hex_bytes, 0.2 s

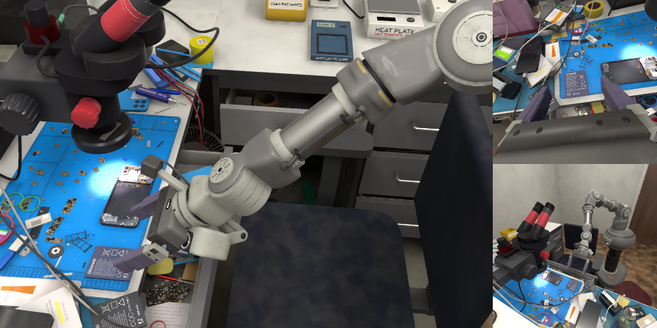R -179 644 478, -77 64 7, 10 0 100, 94. Camera 727, 0 71 71, 100 0 0

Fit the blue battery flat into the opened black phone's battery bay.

7A47FD846800800800000
